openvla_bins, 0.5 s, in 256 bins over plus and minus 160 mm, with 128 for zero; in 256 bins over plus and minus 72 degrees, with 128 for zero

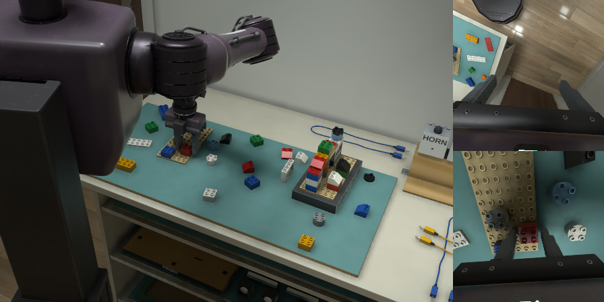R -117 -10 1586, 0 80 60, 91 25 -32, 42. L -611 -351 1341, -1 80 60, -99 -9 10, 110. Base. Camera 991, 1 -80 -60

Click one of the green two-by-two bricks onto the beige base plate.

134 108 116 128 129 128 98 128 128 128 128 128 128 255 128 128 128
